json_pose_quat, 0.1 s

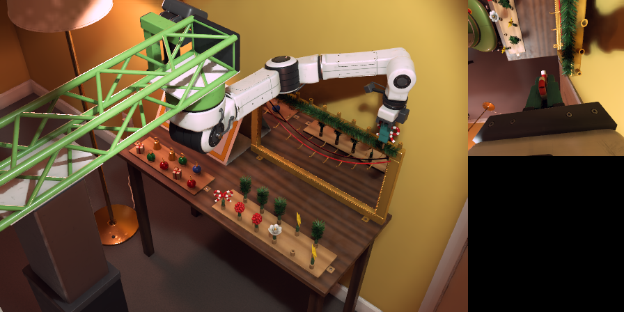R 848 -276 458, -1 0 -100, 100 7 -1, 12. Base. Camera -389 -743 1545, 55 48 -69, 65 -76 0
{"arm": {"position": [0.848, -0.276, 0.458], "rotation": [0.005, -0.683, -0.730, 0.004], "gripper": 0.012}, "base": [0.000, 0.000, 0.000]}

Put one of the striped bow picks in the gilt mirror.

{"arm": {"position": [0.901, -0.290, 0.470], "rotation": [0.002, -0.699, -0.715, 0.001], "gripper": 0.000}}
